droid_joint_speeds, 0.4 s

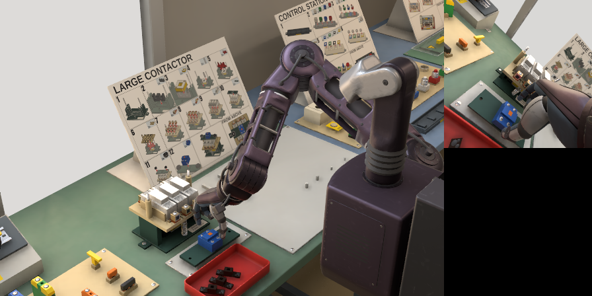R joints 118 6 -120 124 64 -71 126, 413 52 64, 0 0 -100, 100 -2 0, 38, tips 12 4 105, 13 74 105, 6 36 62, -8 34 56, -18 33 50. Torso joints 606. Base. Camera -394 896 979, 58 -63 -52, -74 -67 -1

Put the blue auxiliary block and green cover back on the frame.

[-0.08, -0.02, -0.05, -0.01, -0.10, -0.01, 0.05, 0.54, 0.000, 0.008, 0.000, 0.000, -0.006, 0.000, 0.000, 0.000, 0.000, 0.000, 0.000, 0.000, 0.000, 0.000, 0.000, 0.000, 0.000, 0.000, 0.000]
